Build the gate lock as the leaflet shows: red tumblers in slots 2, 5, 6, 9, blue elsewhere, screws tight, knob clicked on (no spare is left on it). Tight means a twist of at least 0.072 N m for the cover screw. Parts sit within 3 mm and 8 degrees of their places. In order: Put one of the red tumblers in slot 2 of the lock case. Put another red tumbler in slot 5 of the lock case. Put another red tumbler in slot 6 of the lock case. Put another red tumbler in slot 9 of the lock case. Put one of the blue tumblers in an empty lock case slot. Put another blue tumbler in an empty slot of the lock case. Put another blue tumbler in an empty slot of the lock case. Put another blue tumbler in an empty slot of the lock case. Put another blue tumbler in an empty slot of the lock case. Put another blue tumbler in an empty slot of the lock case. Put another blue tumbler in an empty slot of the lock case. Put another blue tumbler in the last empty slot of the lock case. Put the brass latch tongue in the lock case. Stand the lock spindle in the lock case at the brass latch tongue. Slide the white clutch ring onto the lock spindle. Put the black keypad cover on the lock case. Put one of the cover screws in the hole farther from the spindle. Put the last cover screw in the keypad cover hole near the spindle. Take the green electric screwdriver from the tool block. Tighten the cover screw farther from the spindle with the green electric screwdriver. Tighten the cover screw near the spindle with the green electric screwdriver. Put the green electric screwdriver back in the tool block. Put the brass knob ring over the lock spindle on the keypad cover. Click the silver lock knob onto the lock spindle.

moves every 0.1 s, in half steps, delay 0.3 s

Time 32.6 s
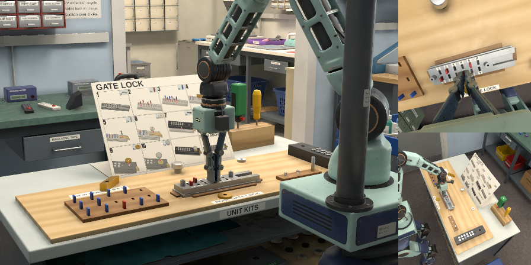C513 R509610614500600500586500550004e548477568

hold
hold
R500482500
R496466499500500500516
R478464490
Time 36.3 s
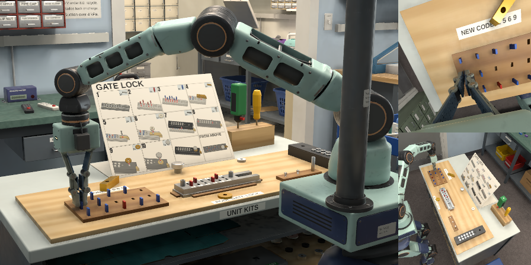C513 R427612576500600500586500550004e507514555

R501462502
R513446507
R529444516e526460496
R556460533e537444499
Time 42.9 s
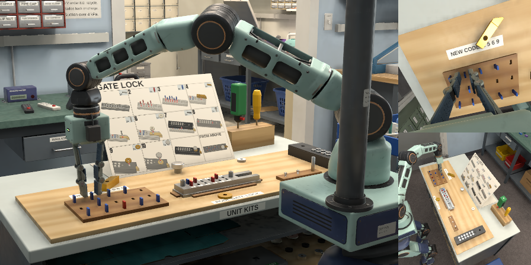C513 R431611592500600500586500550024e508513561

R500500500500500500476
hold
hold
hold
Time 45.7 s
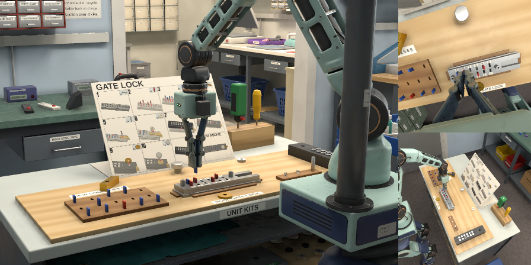C513 R498601616499600500586501551004e546478566

R500504500
R500502500
hold
hold
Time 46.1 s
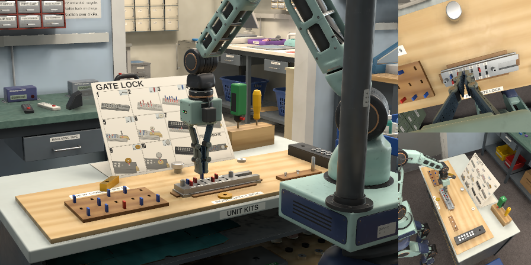C513 R501606617500600500586500551004e545479568

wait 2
R500502500
R500506500
R500510500
R500510500
R500510500
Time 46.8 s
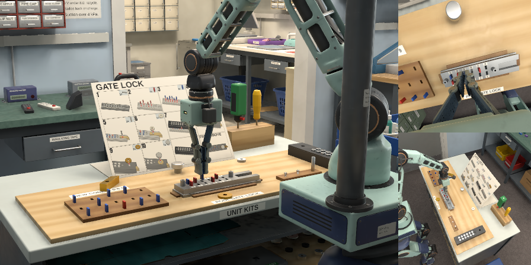C513 R501606617500600500586500551004e545479568

R500512500
R500512500
R500512500
R500510500
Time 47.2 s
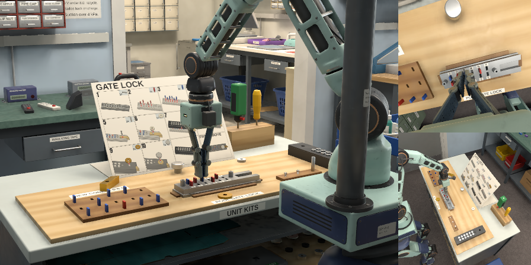C513 R501608617500600500586500551004e544480569

hold
R500500500
hold
hold
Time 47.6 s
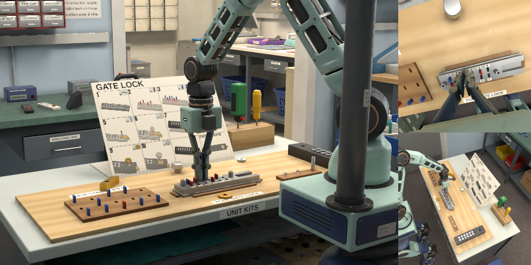C513 R501610617500600500586500551004e543480570

hold
hold
hold
R500500500500500500510
R500500500500500500503
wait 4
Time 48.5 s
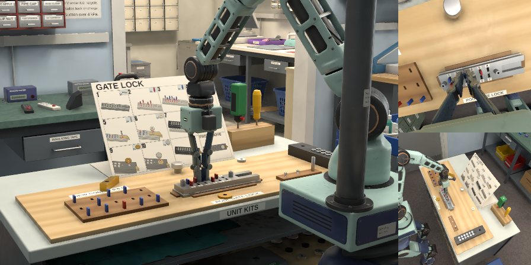C513 R501610617500600500586500551009e543480569

R500482500
R498466500500500500516
R479464493
R454472486
R427486478
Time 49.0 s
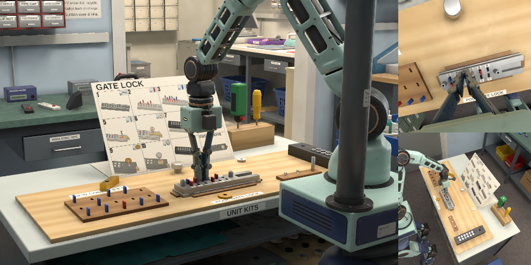C513 R501609617500600500586500551008e543480569

R410496471
R402502465
R400502465
R399500466
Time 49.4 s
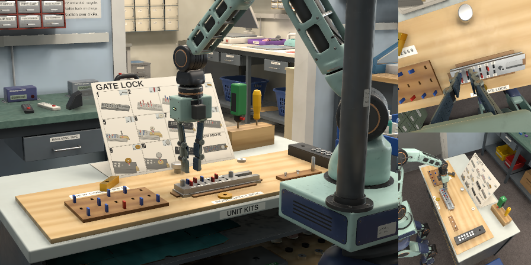C513 R491603614500600500586500551024e542480567

R401500469
R401502467
R403502469
R408504471
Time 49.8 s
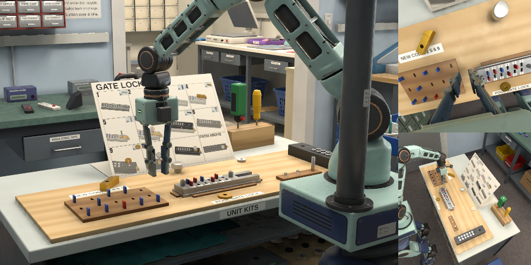C513 R470603607501600500586499551024e531487565

R418510473
R447528483
R471542491e474532496
R490538498e485520494
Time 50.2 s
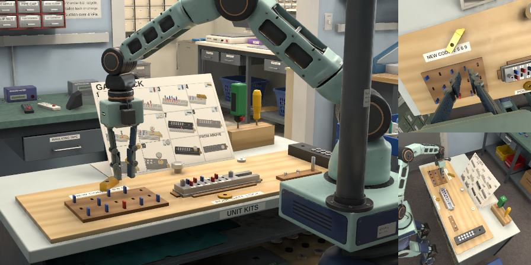C513 R449603600501600500586499551024e519498563

R496526499
R502514500
hold
R500500500
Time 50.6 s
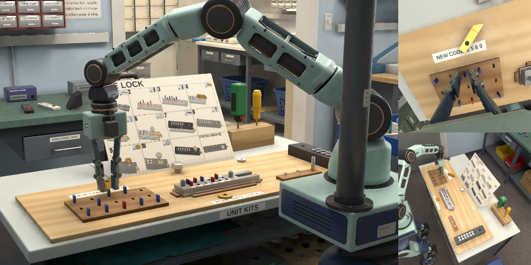C513 R441610597501600500586499551024e513506563

hold
R500500500500502500476
hold
hold
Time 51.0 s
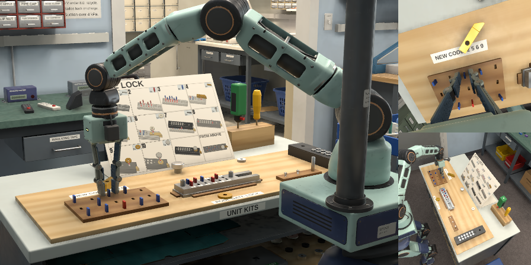C513 R441612597500600500586500551024e513506563

hold
hold
hold
hold
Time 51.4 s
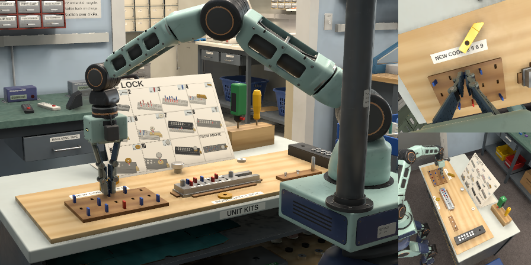C513 R441612597500600500586500550004e513506563

hold
R500482502
R501464502
R511448505
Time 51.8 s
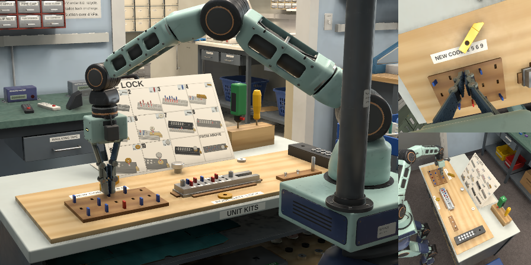C513 R441612597500600500586500550004e513506563

R527446509
R555460518
R583480529
R597492535
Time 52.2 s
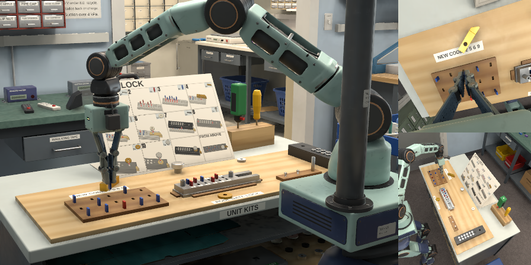C513 R443604598500600500586500550004e515503562

R601496534
R599500533
R599500533
R598500535
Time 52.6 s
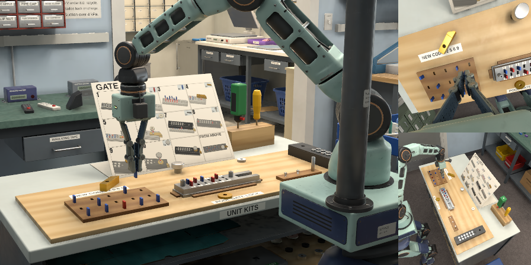C513 R461600604499600500587501550004e526491563

R600500535
R600500535
R597500533
R585506530e532484504
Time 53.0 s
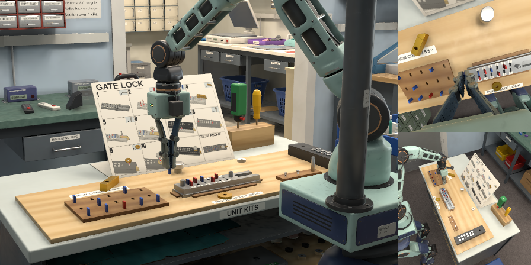C513 R482600612499600500586500550004e538482565

R568514523
R540522514
R515526506
R502520500
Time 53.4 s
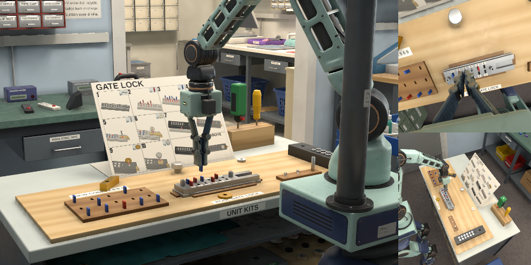C513 R502601619499600500587501550004e548477567

R500512500
hold
hold
R500500500
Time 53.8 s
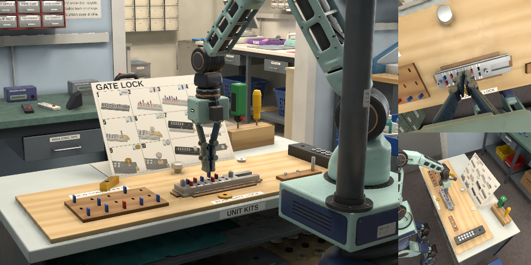C513 R505605620500600500587500550004e547478569

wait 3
R500502498
R500506498
R500510500
R500512500
R500512500
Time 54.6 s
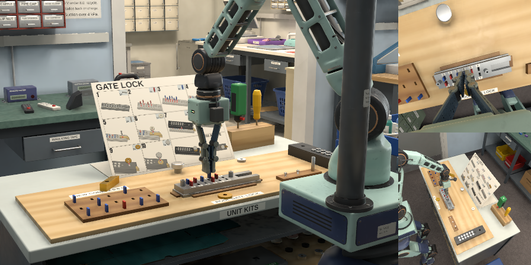C513 R506606620500600500587500550004e547478569

R500512500
R500512500
R500510500
R500508500
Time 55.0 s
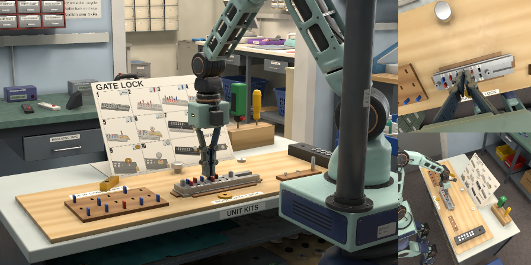C513 R505608620500600500587500550004e546479570

hold
hold
R500502500500500500510
R500502500500500500503
